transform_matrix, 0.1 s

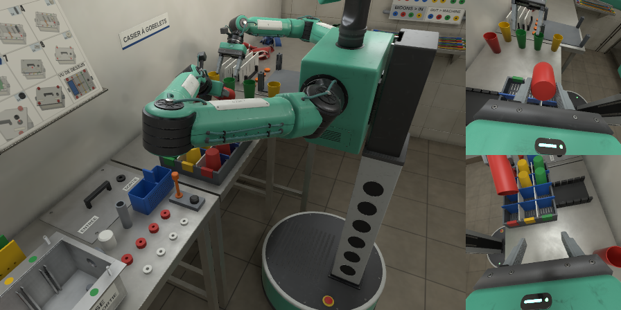R 555 -130 1054, -4 65 -76, 100 5 -1, 74. L 461 93 1082, 3 -81 -58, -100 -5 1, 49. Base. Camera -105 993 1618, 40 -68 -61, -88 -48 -4
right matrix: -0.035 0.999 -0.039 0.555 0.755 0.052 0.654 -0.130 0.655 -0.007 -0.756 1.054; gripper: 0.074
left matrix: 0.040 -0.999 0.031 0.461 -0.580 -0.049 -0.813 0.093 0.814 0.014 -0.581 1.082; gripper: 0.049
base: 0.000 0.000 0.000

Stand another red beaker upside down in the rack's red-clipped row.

right matrix: -0.038 0.999 -0.035 0.568 0.855 0.051 0.517 -0.152 0.518 -0.011 -0.855 1.040
left matrix: 0.045 -0.999 0.027 0.451 -0.709 -0.051 -0.703 0.096 0.704 0.013 -0.710 1.077; gripper: 0.040
